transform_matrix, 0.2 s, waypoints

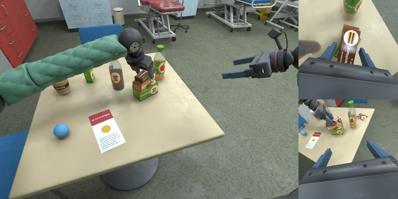R 524 -476 239, 72 46 -53, 54 -84 0, 110. L 747 -198 131, 26 -32 -91, -77 -63 0, 71. Camera 139 -30 548, 70 -22 -68, -30 -95 0
right matrix: 0.441 0.542 0.715 0.524 0.289 -0.840 0.459 -0.476 0.850 0.005 -0.527 0.239; gripper: 0.110
left matrix: 0.579 -0.774 0.258 0.747 -0.705 -0.634 -0.319 -0.198 0.410 0.003 -0.912 0.131; gripper: 0.071

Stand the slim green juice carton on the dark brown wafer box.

right matrix: 0.440 0.542 0.716 0.524 0.290 -0.840 0.458 -0.476 0.850 0.006 -0.527 0.239
left matrix: 0.579 -0.773 0.258 0.745 -0.705 -0.634 -0.319 -0.191 0.410 0.003 -0.912 0.150
